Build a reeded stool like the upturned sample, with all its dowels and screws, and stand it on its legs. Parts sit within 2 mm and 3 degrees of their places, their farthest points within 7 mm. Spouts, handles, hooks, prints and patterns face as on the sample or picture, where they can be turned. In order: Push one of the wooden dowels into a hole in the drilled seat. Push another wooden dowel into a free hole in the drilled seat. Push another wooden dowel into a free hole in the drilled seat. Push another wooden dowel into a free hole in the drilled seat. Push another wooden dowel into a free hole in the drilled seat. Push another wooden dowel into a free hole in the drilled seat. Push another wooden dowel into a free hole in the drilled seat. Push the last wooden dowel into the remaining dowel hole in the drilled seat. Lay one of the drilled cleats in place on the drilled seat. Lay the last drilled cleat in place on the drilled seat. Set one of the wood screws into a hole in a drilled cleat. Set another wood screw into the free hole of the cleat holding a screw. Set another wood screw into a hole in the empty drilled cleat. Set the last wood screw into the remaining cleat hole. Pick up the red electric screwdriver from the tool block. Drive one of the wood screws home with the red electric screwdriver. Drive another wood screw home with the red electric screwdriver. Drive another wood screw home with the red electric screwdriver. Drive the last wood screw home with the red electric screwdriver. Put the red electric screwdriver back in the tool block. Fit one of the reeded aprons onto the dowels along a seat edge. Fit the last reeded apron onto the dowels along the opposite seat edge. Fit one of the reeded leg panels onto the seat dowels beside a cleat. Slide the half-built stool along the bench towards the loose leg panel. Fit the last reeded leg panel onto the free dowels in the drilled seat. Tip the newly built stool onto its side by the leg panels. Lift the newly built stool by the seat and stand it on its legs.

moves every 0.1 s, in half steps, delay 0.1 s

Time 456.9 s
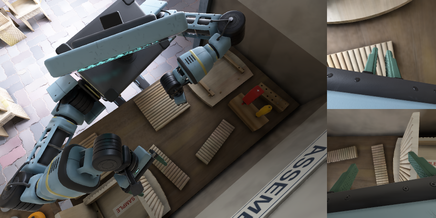C570 R481650241542585468435503424110e390630234 L515705336533594507520500402018e557627374

hold
L521488505500502500500
L546474509501506502500
L569462518500510503500
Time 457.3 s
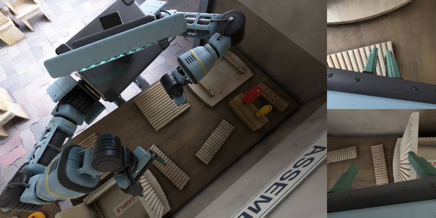C570 R480650241542585468435503424110e390630234 L518704337533594507519501402018e559626380

L585454521500512503500
L595452524501512502500
L597454527502512499500e512492604
L598456529500512497500e504492600
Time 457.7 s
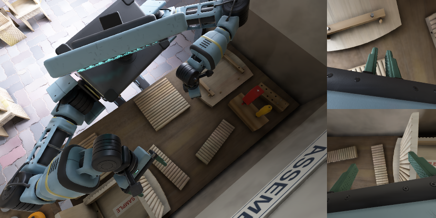C570 R481650241542585468435503424110e390630234 L537694341531595505511501401018e564624403

L600458528499512496500
L601464529499510496500
L604468530498510494500
L606470528500510493500
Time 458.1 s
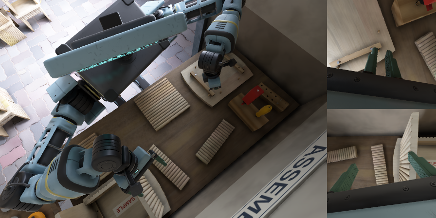C570 R480650241542585468435503424110e390630234 L559686347533594501502501400018e563626422

L606474528500510493500
L607480527499510491500
L609484526497510492500
L610490521497510492500
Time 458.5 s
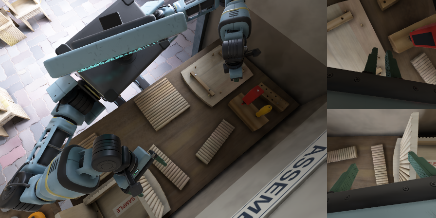C570 R480650241542585468435503424110e390630234 L582681353538593498495500400018e562631433

L610496518499510491500
L610504511499510491500
L610514503497510492500
L607524493498512494500
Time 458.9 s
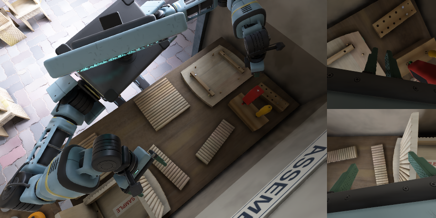C570 R480650241542585468435503424110e390630234 L606681356542591493487498401018e563634434

L604532481500512497500
L596542467500512500500e516508440
L587552456501512502500
L574556448502512503500
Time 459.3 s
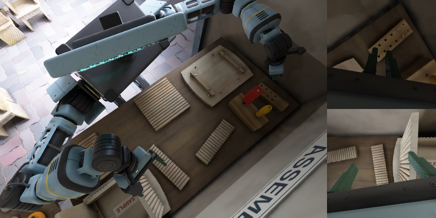C570 R480650241542585468435503424110e390630234 L628688352541590489479498402018e566637422

L559560441503510508500
L546556441503510508500
L536552443503508508500
L525542453502506506500
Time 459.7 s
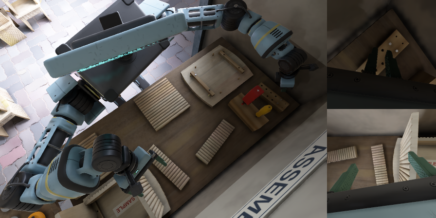C570 R481650241542585468435503424110e390630234 L641700341535593489471500404018e567645400

L518532463502506503500
L508518477501504502500
hold
hold
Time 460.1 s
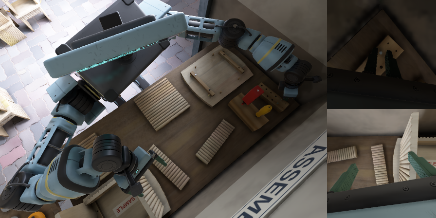C570 R481650241542585468435503424110e390630234 L644706335532594489468500405018e565649388

hold
L500518497
L502534499
L500540500
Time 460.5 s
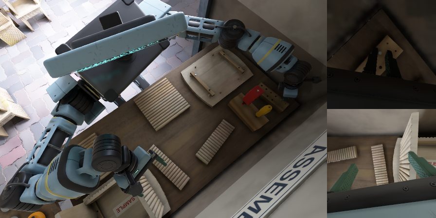C570 R480650241542585468435503424110e390630234 L644708334532594489468500405018e565651388

L500532500
L499518498
hold
hold
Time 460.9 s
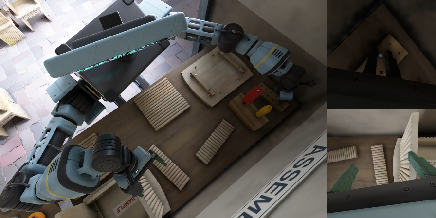C570 R480650241542585468435503424110e390630234 L644714334533594489468500405018e565653387

L501500502500498500482
hold
L500500500
hold
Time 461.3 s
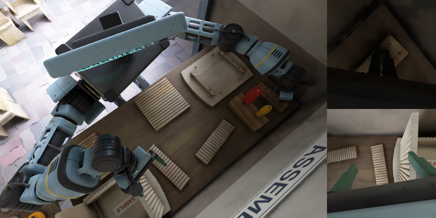C570 R480650241542585468435503424110e390630234 L644714335533594489469500405006e565653387

hold
hold
L500478500
L497456502
L486440512497494502500e511454536
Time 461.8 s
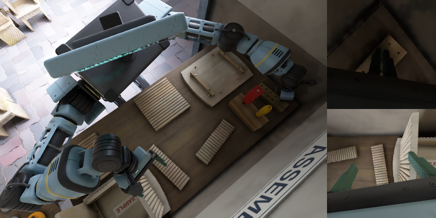C570 R481650241542585468435503424110e390630234 L644709335533594489469500405006e566651389

L474438526495486503500e513450564
L459440546493476505500e511452595
L445446558492470506500
L441454569493466505500
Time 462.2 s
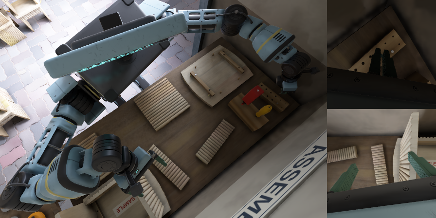C570 R481650241542585468435503424110e390630234 L636696344532594490485495401006e568641408

L438462575497464502500
L439472580498464501500
L441480583501464502500e480488587
L442492585503462500500e480490575
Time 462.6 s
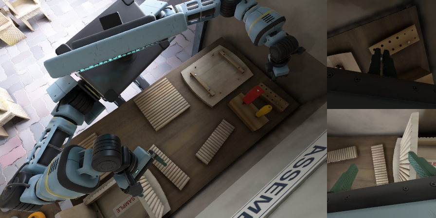C570 R480650241542585468435503424110e390630234 L623690361534594497512493401006e565637429

L443502582506462501500
L445512578507464500500
L446520572507464500500
L448526561506464501500
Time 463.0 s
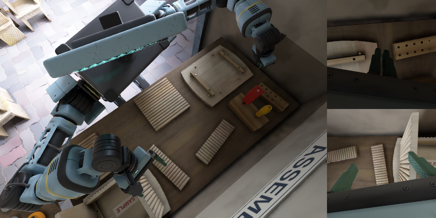C570 R480650241542585468435503424110e390630234 L610692378534594510538497408006e560639443

L450532550505464504500
L455534537504466502500
L460532526502470503500
L467528516501476504500
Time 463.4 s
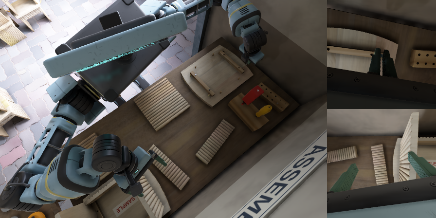C570 R480650241542585468435503424110e390630234 L600698386528594521560500420006e558642448

L479520508500482503500
L488510504
L497504502
hold
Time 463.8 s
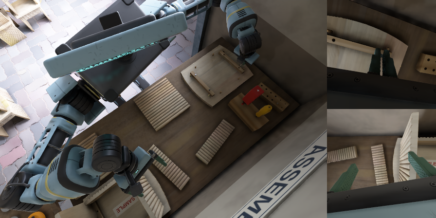C570 R480650241542585468435503424110e390630234 L597701388526594523566500425006e558643448

hold
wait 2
L498512494500498500500e503496493
L496524491e504496492
L498530494
